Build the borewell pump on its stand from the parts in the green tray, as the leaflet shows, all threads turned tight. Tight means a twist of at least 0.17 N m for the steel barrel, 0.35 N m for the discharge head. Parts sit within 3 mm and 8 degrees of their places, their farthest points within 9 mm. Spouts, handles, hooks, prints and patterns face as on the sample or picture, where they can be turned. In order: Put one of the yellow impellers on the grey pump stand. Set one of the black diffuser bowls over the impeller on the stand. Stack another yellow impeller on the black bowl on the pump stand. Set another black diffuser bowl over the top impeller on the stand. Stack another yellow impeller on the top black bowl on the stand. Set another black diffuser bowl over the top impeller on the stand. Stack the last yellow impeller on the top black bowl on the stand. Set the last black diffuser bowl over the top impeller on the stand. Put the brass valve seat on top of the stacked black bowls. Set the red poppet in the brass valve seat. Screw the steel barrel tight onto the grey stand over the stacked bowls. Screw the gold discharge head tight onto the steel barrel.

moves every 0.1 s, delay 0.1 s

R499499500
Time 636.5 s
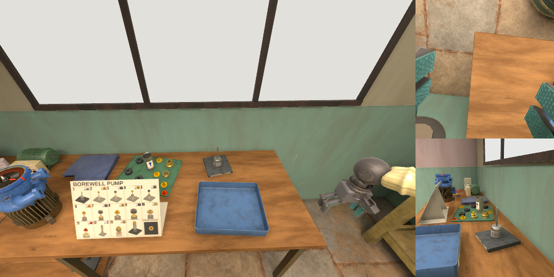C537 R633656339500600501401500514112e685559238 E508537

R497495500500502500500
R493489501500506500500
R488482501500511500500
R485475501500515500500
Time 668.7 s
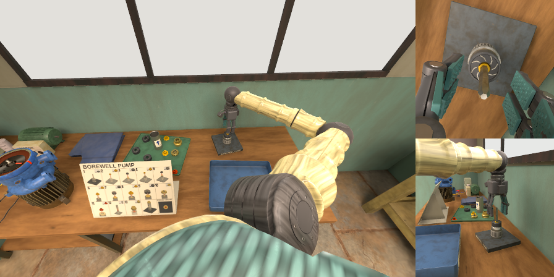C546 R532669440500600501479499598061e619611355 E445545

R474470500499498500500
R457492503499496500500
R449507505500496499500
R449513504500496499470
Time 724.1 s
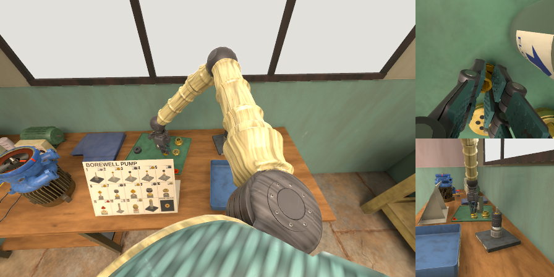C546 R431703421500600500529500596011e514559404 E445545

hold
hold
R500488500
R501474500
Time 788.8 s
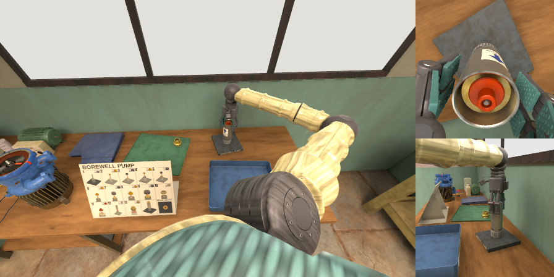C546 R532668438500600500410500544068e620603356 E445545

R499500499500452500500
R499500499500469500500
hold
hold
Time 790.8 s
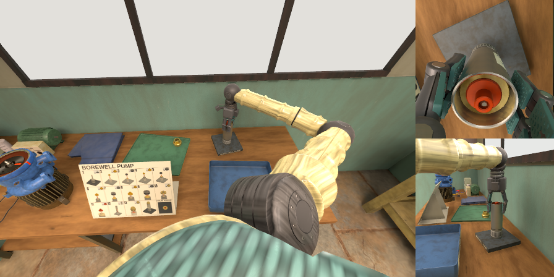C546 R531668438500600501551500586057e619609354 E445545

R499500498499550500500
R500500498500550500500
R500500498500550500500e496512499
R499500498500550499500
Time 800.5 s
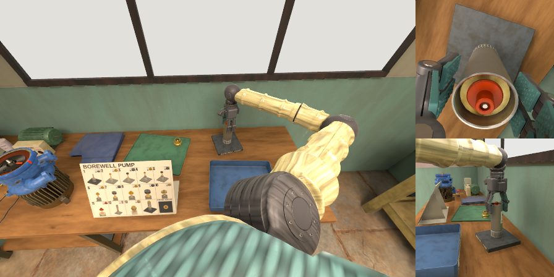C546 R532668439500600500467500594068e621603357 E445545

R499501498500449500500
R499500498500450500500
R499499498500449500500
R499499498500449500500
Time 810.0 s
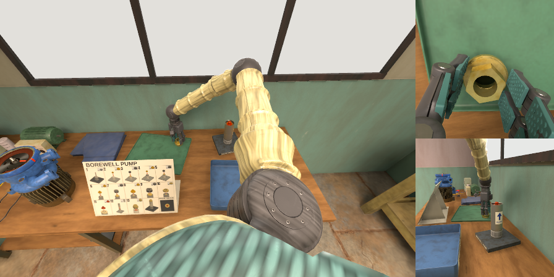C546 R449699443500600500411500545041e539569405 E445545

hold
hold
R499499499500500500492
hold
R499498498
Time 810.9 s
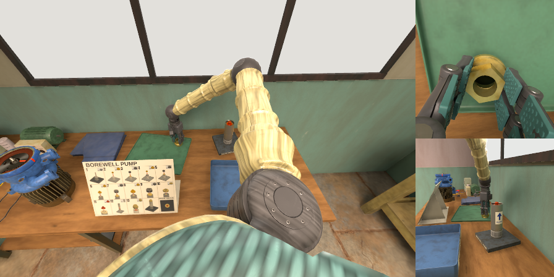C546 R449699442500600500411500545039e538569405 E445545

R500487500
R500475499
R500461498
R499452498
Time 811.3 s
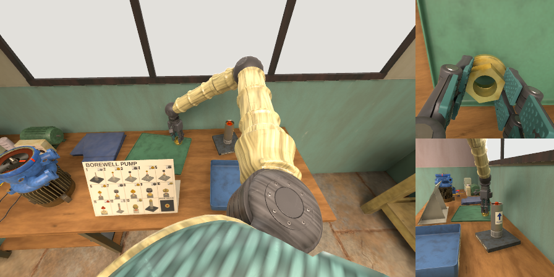C546 R449694442500600500411500545039e541567405 E445545

R499448499
R499447499
R500447499
R502448499e520491495
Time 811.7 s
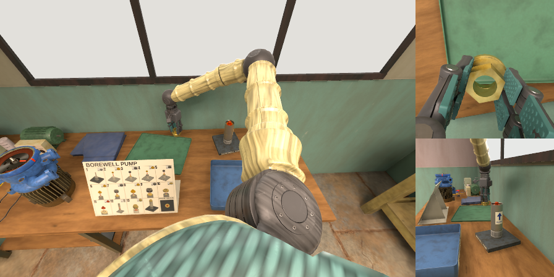C546 R449672442500600500411500545039e550560403 E445545

R514455499500499500500
R528463500500498500500
R541476500499497500500
R548487499499496500500
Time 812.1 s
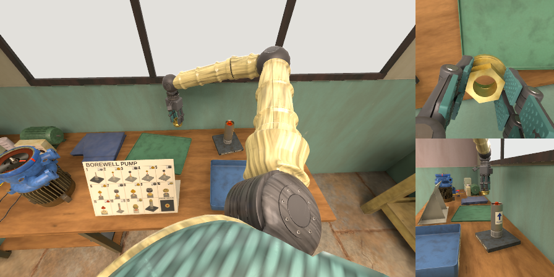C546 R456653442500600501410499544039e563558400 E445545

R550492499500496500500
R551492499500496499500
R551491499500491499500
R549491499500486500500
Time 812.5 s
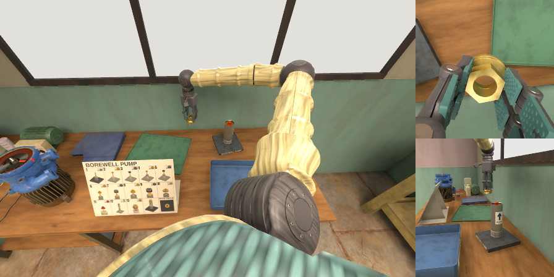C546 R477648442499600500408499538039e585569392 E445545

R549490498500485500500
R550490498500484499500
R549489497500484499500
R548489497500485499500e529531473
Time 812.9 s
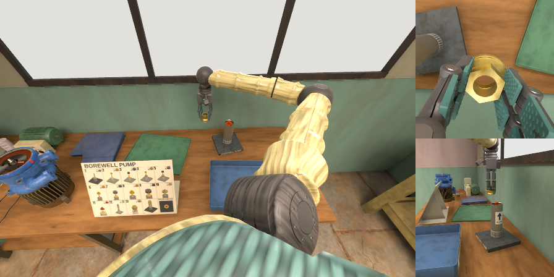C546 R499645441499600500401499517039e602586379 E445545

R548489496500485499500
R546489495500486499500
R542492495501486499500
R536498494501487499500
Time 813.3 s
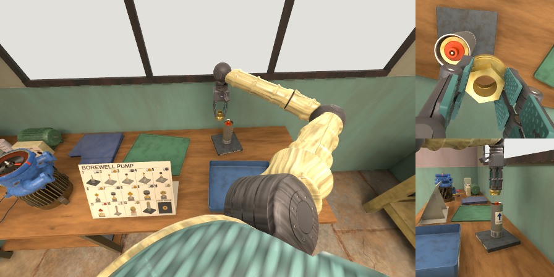C546 R519642438499600500400499495039e612600363 E445545

R521507494500492499500
R507512495
R500510496
R498505496
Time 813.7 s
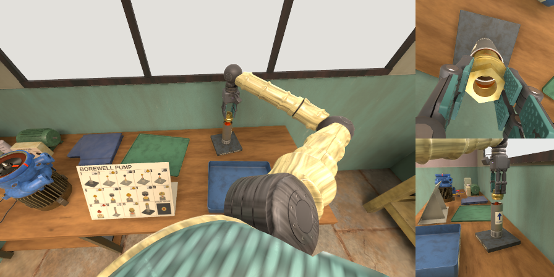C547 R529646435499600500402499483039e615606353 E445545

R497502496
hold
R498500498
hold
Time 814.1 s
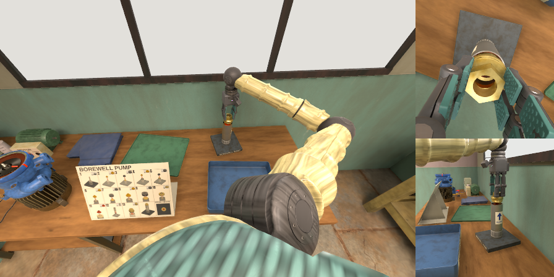C547 R528648434500600500402500482039e616606352 E445545

hold
hold
R498499499
hold
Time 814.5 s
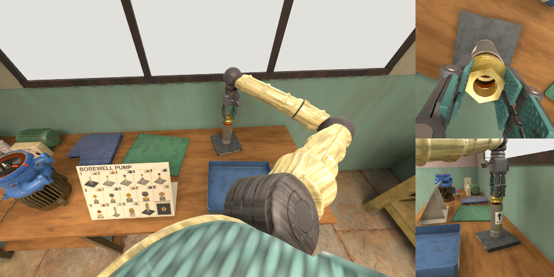C547 R529648435500600500402500482039e616606352 E445545

R497500499
hold
hold
hold
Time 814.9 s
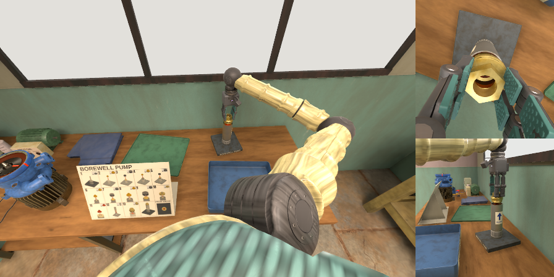C547 R529648435500600500402500483039e616606353 E445545

R499503499
R499507499
R499508499500500499500
R499507499
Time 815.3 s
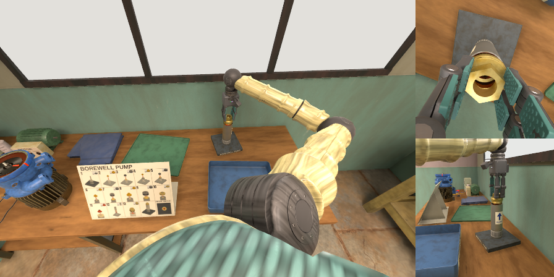C547 R529650436500600500402500482039e617606353 E445545

R499504499500500500500
R499500499
hold
hold
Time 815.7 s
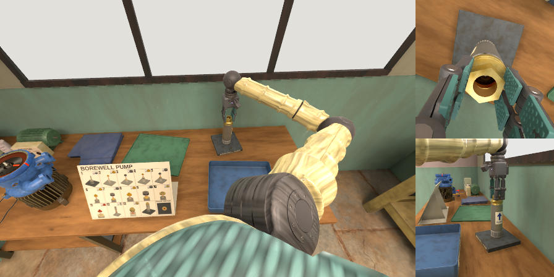C547 R529652436501600500402501483039e617606354 E445545

R499500499500521500500
R499500499500542500500
R499500499500549500500e497508500
R498500499500549500500
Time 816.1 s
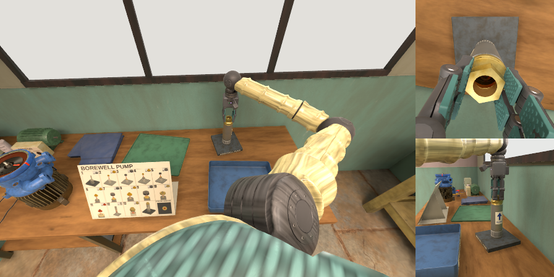C547 R530652436500600500401500514039e617606354 E445545

R498500499500550500500
R498500499500551500500
R498500499500551500500e497509500
R498500499500551500500
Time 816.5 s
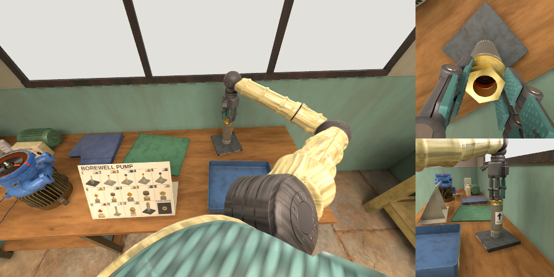C547 R530652437500600500439500579039e616610354 E445545

R497500500500551499500
R497500500500551499500e495509501
R497500500500551500500
R497500500500552500500
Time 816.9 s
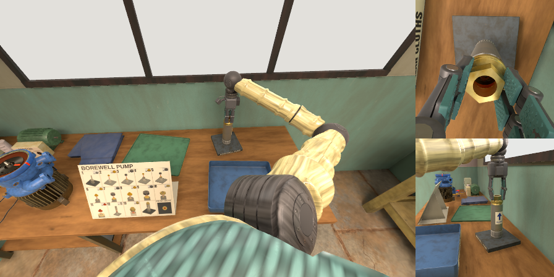C546 R530652437500600500513500599039e615614354 E445545

R498500501500552500500
R497500501500551500500e495512500
R497500501501552500500
R497500501501552500500
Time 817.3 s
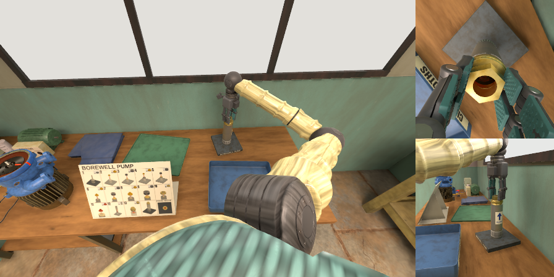C546 R531652437500600499580500560039e614619354 E445545

R498500501501552500500e493513500
R498500502500551500500
R498500502500551499500
R498500502501551499500e491515500
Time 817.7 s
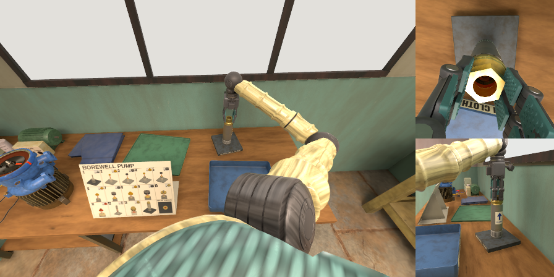C546 R531652438499600499599500485039e613624354 E445545

R498500502501552499500
R498500502500552499500
R498500502500551500500e489517500
R498500501500549500517
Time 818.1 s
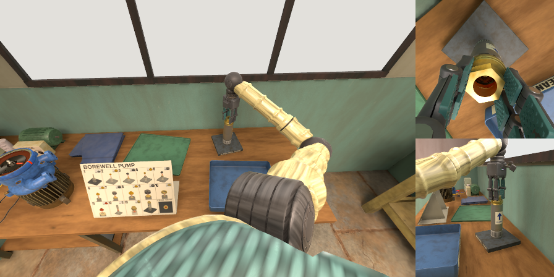C546 R532653439500600500558500419039e610631355 E445545

R499501501500525500500e500499501
R500502501500493500500e515474503
R501501500500475500500e519464504
R501500499500470500500
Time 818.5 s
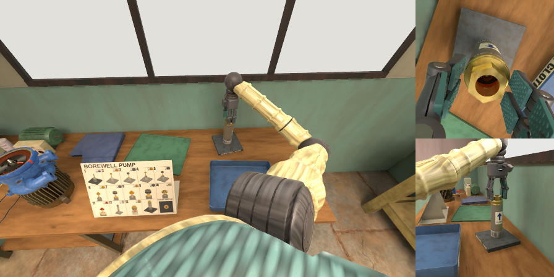C546 R532653440500600500527500404056e611629356 E445545

R500500499500470500500
R499500499500466500500
R499500499500458500500
R500501499500453501500
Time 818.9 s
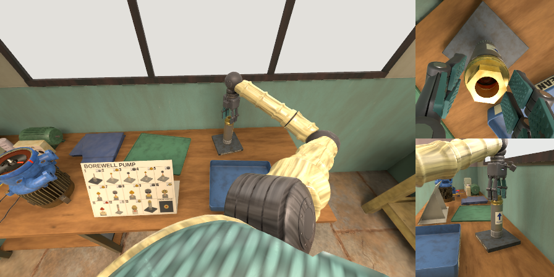C546 R533652441500600500569500428056e616621357 E445545

R500500499500451501500
R500500499500450500500e503492501
R499500499500449500500
R499500499500449500500
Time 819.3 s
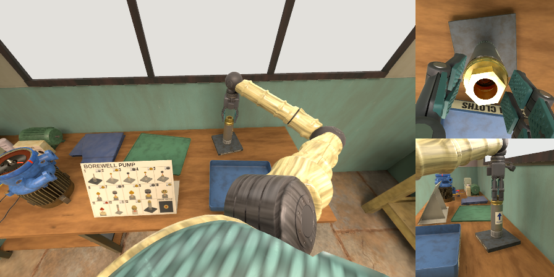C546 R533653441500600500600500494056e617616357 E445545

R499499498500449500500
R499499498500450500500
R499499498500450500500
R499499498500450500500e501497500
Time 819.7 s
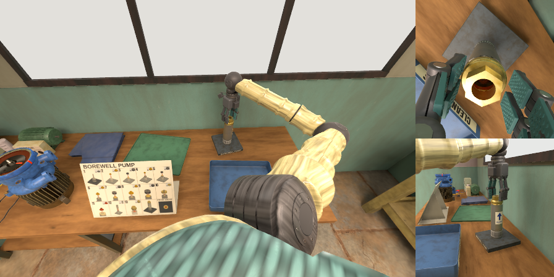C546 R532653440500600500575500566056e618611357 E445545

R499500498500450500500
R498500498500450500500
R498499498500449500500
R499499498500449500500
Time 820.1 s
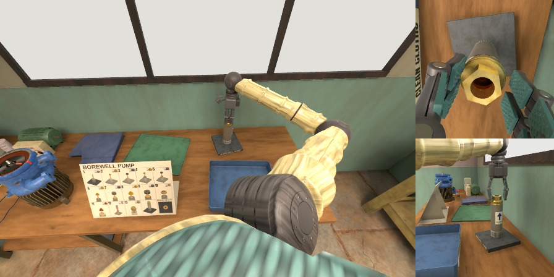C546 R531653439500600500508500600056e618609357 E445545

R499499498500450501500
R499500498500450500500
R499500499500450500500
R499500499500450500500
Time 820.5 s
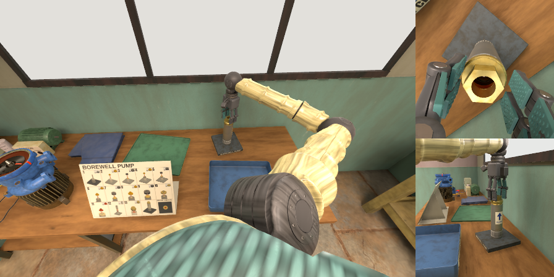C546 R531653439500600500435500576056e619606356 E445545

R499500498500459500500
R499500498500479500500
hold
hold
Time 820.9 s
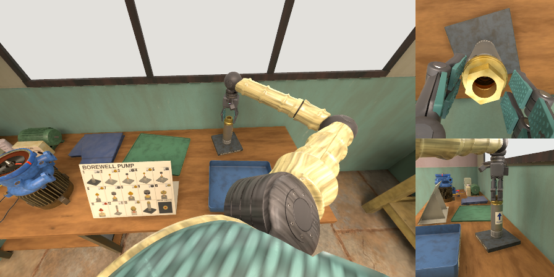C546 R531653438500600500404500529056e619604356 E445545

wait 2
R500500499
hold
R500501499
hold
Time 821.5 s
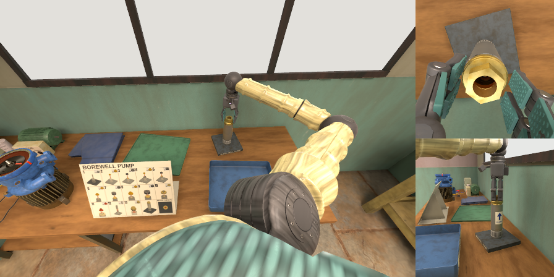C546 R531653439500600500404500529056e620604356 E445545

hold
hold
R499500498500500500476
R499500498500503500500
R499500498500521500500e497506501
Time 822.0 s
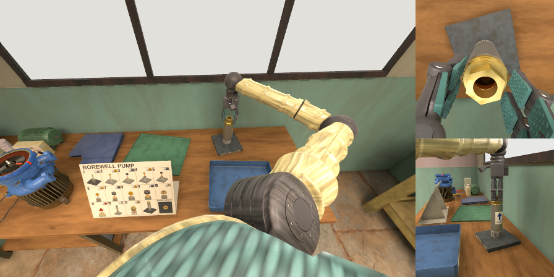C546 R532653439500600500405500530048e620604356 E445545

R499500499500541500500
R499500499500550500500
R499500499500551500500
R499500499500550500492
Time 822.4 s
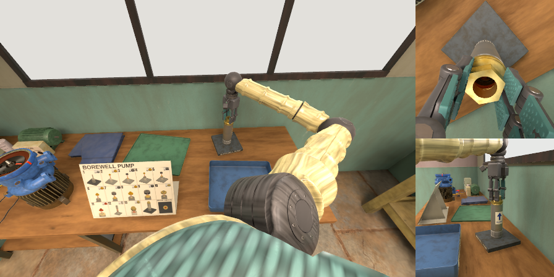C546 R531653438500600500439500579039e619606356 E445545

R499500499500550500500
R499500499500550500500
R499500499500551500500e496509501
R499500499500551500500
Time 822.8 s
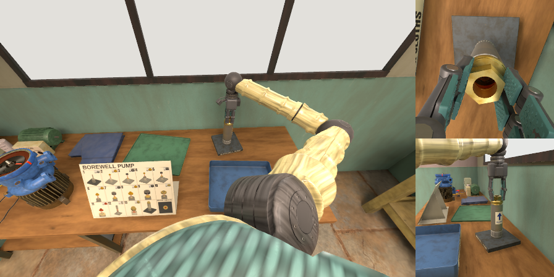C546 R532653438500600500512500599039e619609356 E445545

R499500499500551500500
R499500499500551500500
R499500500500550500500e495509501
R499500500500550500500
